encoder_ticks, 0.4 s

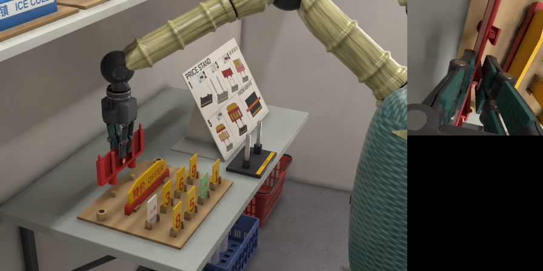R joints 133 -4 37 78 -27 -63 129, 807 125 135, 0 1 -100, -100 -7 0, 13. Torso joints 500. Base. Camera -29 1239 866, 42 -79 -45, -88 -47 2
3556,2004,2473,2932,1738,1335,3513,13,500,0,0,2048

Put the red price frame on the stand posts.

3571,2015,2471,2952,1739,1338,3512,0,500,0,0,2048
